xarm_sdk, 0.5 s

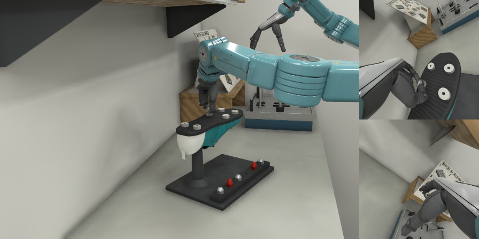R 532 -196 354, 0 0 -100, 100 0 0, 96, tips 15 -12 123, 21 106 124, 4 106 125. L 607 212 196, -1 1 -100, -68 73 1, 6, tips 18 -31 106, 18 -61 107, 7 -43 65. Base. Camera 197 1125 470, 47 -84 -28, -88 -48 -5
right.set_servo_cartesian([531.9, -195.6, 353.7, -180.0, 0.0, 90.0])
right.set_gripper_position(850)
right.move_thumb(15.0, -12.0, 123.1)
right.move_index(21.2, 105.6, 124.3)
right.move_middle(4.0, 106.3, 125.3)
left.set_servo_cartesian([606.6, 211.7, 196.1, 179.4, 0.2, -136.9])
left.set_gripper_position(53)
left.move_thumb(18.4, -31.3, 106.4)
left.move_index(18.2, -61.2, 107.3)
left.move_middle(6.6, -43.3, 64.5)
base.move(0.0, 0.0, 0.0)

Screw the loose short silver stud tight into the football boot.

right.set_servo_cartesian([532.4, -195.6, 353.3, -180.0, 0.0, 90.0])
left.set_servo_cartesian([606.9, 212.4, 195.5, 179.6, 0.1, -113.0])
left.set_gripper_position(122)
left.move_thumb(16.9, -25.4, 106.4)
left.move_index(17.4, -67.4, 107.4)
left.move_middle(6.6, -43.4, 68.0)
base.move(-0.2, 0.2, 0.0)
